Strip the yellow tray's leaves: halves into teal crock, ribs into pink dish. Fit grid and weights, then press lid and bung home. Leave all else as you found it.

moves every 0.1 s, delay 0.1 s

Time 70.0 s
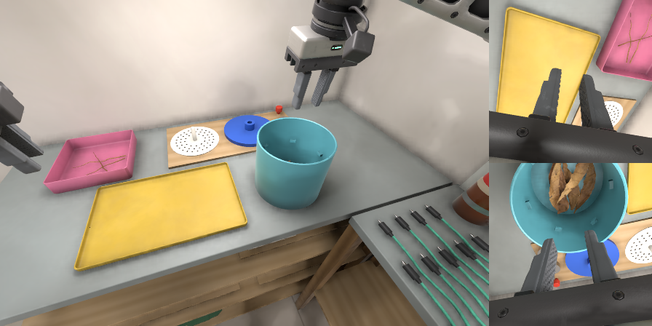C543 R526546345495598517404500472032e590514304 L411554313491597523465476590022e369521250 E490543

B500500506
B500500517
B500500530
R498499500 L499500499 B500500542
B500500553
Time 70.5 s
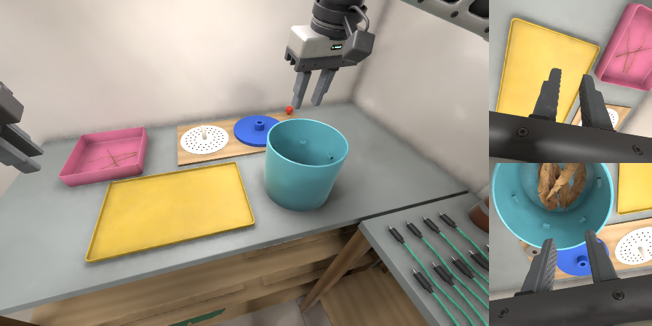C543 R526546345495598517404500472032e591514303 L411553313491597523465476590022e370521252 E490543

R499500500 L499500499 B500500562
B500500569
L499500500500499500500 B500500573
B500500575
B500500574
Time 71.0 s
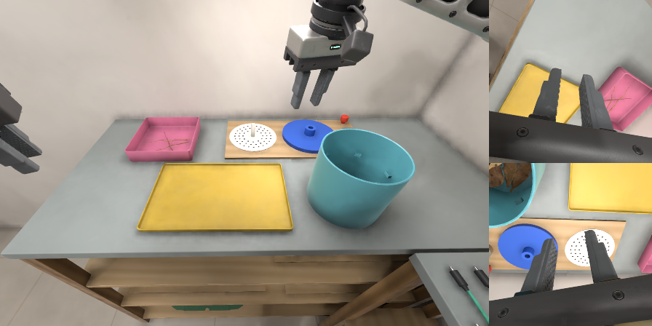C543 R526546345495598517404500472032e592514302 L411553313491597523464476590022e370521253 E490543

B500500571
B500500566
B500500558
B500500548
L501500500 B500500537
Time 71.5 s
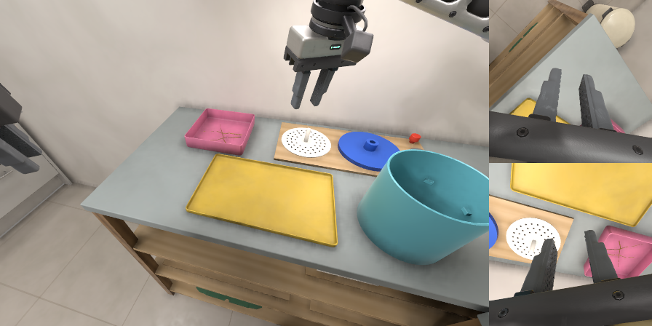C543 R526546345495598517404500472032e591514303 L411554313491597523464476590022e370521252 E490543

B500500526
R501500500 L501500501 B500500513
R502500500 L501500501500501500500
hold
hold
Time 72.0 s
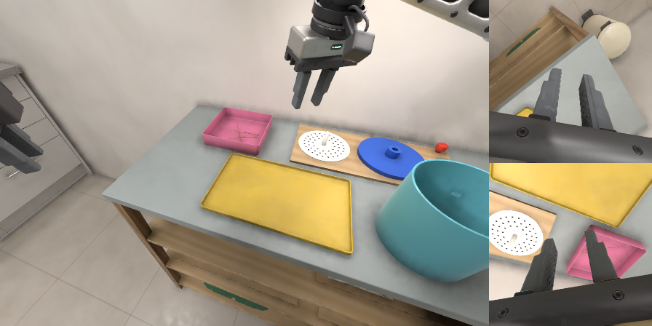C543 R526546345495598517404500472032e590514305 L411554313491597523465476590022e369521249 E490543

hold
hold
E489498
E464493
E430486
E399480
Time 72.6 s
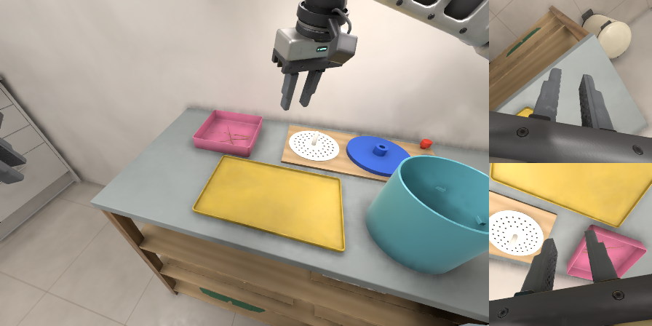C542 R517546347494598516407500464032e584515312 L405554306490597522458476587022e368521239 E485542

E377476
E369475
E377476
E399480
E434487
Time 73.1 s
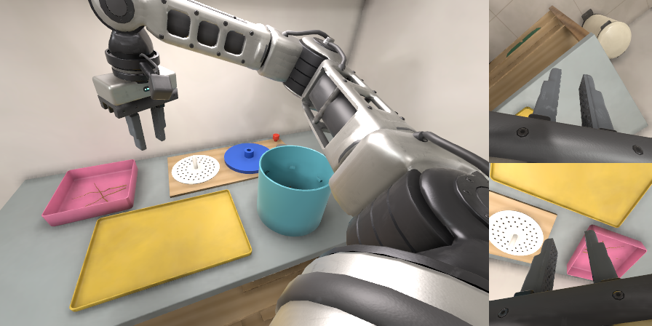C535 R444549336485598509446500416032e518517348 L379556236479597511414476545022e389524161 E448535

hold
hold
hold
hold
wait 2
R499504506500499500504
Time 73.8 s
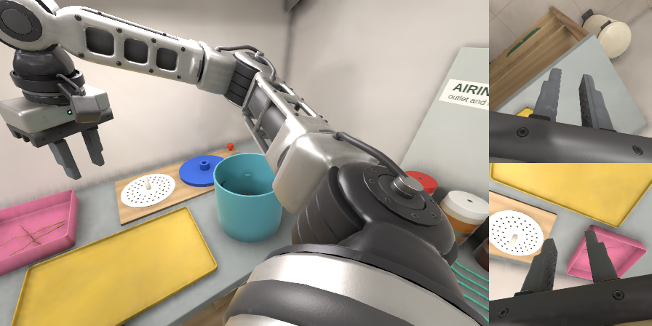C533 R427549326484598507462500408032e498518350 L380557216477597508408476529022e403524144 E438533

R497509514500497501500
R495518526500495502500
R493525536501493503500
R492529543501491503500
R491531546501490503500
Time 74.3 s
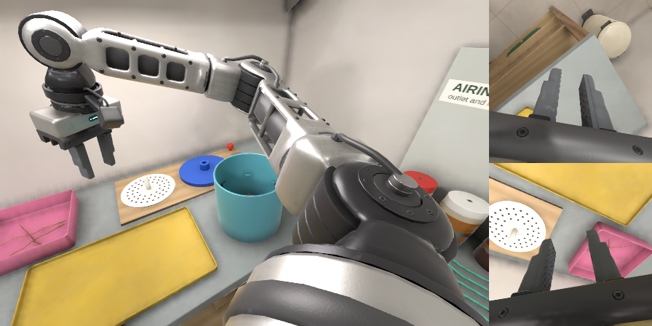C533 R425557336481598506468500405036e502522352 L380557216477597508408476529022e403524144 E438533

R491532547501490504500
R491532547501490504500
R491532548501490504500
R490532546501490504500e495512499
R490530543501491503500e491509498
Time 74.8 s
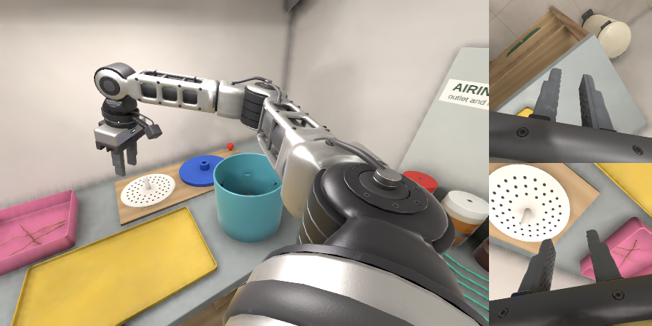C533 R420574362474597503487499401036e505531353 L380557216477597508408476529022e403524144 E438533

R492527539501492503500
R494520529500494503500
R496512517500496502500
R497504507
hold
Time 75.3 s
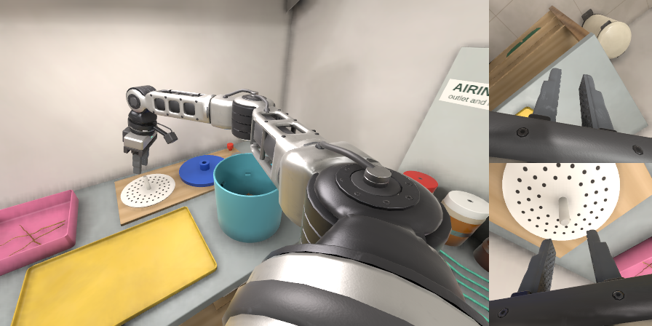C533 R417587380469595499500499400036e500536352 L380557216477597508408476529022e403524144 E438533

hold
R500500500
R500502500
R500508500
R500516500
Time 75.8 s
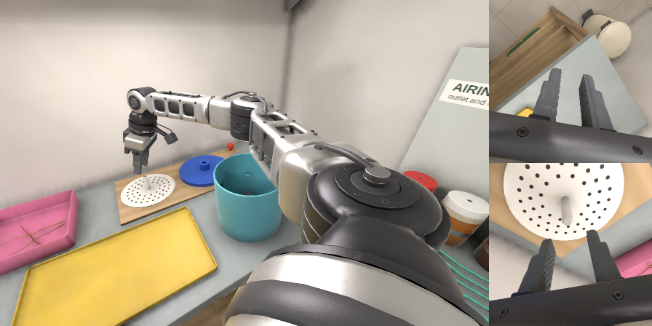C533 R417588381469595500500500400036e500536352 L380557216477597508408476529022e403524144 E438533

R500521501
R500522500
R500520500
R500516500
R500509500
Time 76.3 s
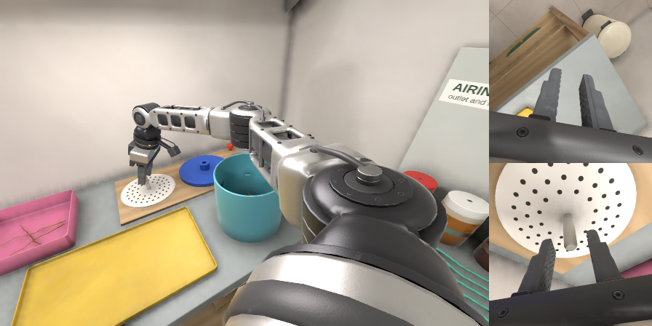C533 R417598381469595500500500400036e499541352 L380557216477597508408476529022e403524144 E438533

hold
hold
R500500500500500500464
hold
hold
